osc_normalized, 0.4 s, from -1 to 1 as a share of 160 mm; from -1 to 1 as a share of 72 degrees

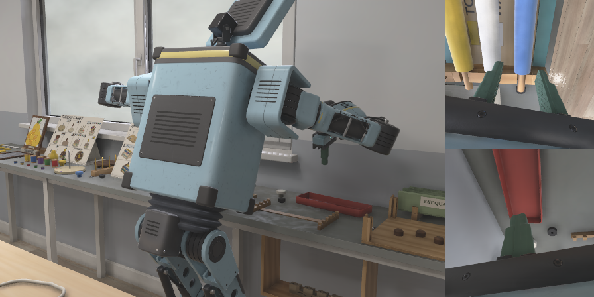R 513 -182 951, 26 8 -96, -96 5 -26, 0. L 320 358 932, 0 1 -100, -98 18 0, 46. Base. Camera -1101 -873 1274, 80 58 -16, 59 -81 1

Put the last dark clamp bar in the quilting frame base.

[0.000, -0.002, 0.000, 0.000, 0.000, 0.000, 1.00, 0.000, 0.000, 0.000, 0.000, 0.000, 0.000, 0.16, -0.010, 0.077, 0.000]
